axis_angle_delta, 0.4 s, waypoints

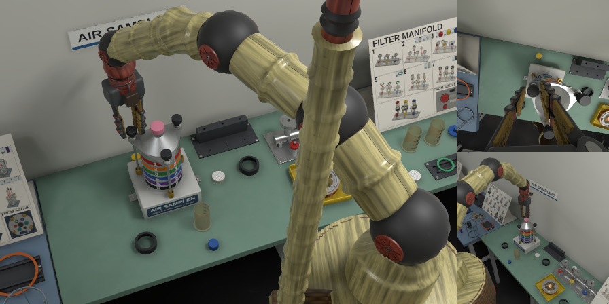R 562 552 259, 0 0 -100, 55 -84 0, 34. Base. Camera -508 321 1500, 62 -1 -78, -2 -100 1

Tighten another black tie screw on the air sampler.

position: 0.0 -0.1 0.1; rotation: -0.72 0.69 -0.02 0.1; gripper: 1.8
base: 0.0 0.0 0.0
